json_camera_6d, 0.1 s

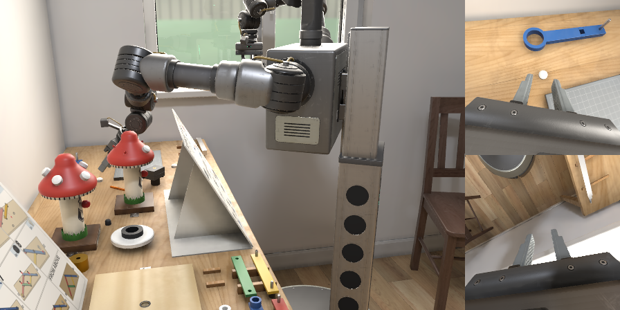R 70 -344 1791, 1 96 30, -100 0 6, 33. L -424 36 1440, -61 70 37, 24 -29 93, 37. Camera 518, -1 -95 -30
{"right": {"position": [0.070, -0.344, 1.791], "rotation": [-0.055, 0.296, -0.954, -0.998, -0.004, 0.057], "gripper": 0.033}, "left": {"position": [-0.424, 0.036, 1.440], "rotation": [-0.754, -0.657, -0.013, 0.235, -0.288, 0.928], "gripper": 0.037}}

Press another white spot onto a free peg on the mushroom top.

{"right": {"position": [0.070, -0.344, 1.791], "rotation": [-0.056, 0.295, -0.954, -0.998, -0.004, 0.057], "gripper": 0.033}, "left": {"position": [-0.424, 0.035, 1.440], "rotation": [-0.753, -0.658, -0.012, 0.237, -0.289, 0.927], "gripper": 0.037}}
